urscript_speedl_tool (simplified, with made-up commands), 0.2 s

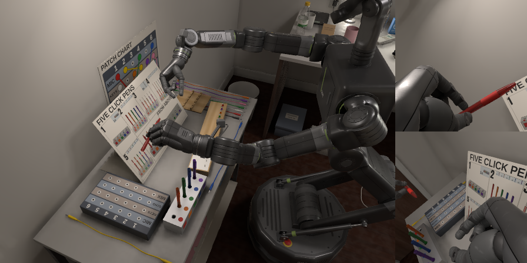R -72 637 842, 33 53 -78, -94 17 -29, 4, tips 15 33 124, 16 61 125, 6 43 75, -10 40 66, -21 39 60. L -132 617 606, -80 55 24, 54 84 -10, 0, tips 15 -37 125, 16 -56 126, 6 -44 67, -10 -42 59, -22 -41 53. Base. Camera 1695, 0 70 71, 100 0 0

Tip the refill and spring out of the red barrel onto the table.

right: speedl(in_tool([0.000, 0.000, 0.000, 0.00, 0.00, 0.00]), a=5)
right: rq_move(244)
right: set_thumb([0.000, 0.000, 0.000])
right: set_index([0.000, 0.000, 0.000])
right: set_middle([0.000, 0.000, 0.000])
right: set_ring([0.000, 0.000, 0.000])
right: set_little([0.000, 0.000, 0.000])
left: speedl(in_tool([-0.001, 0.138, 0.063, -0.74, 0.00, -0.01]), a=5)
left: rq_move(255)
left: set_thumb([0.000, 0.000, 0.000])
left: set_index([0.000, 0.000, 0.000])
left: set_middle([0.000, 0.000, 0.000])
left: set_ring([0.000, 0.000, 0.000])
left: set_little([0.000, 0.000, 0.000])
set_base([0.000, 0.000, 0.00])
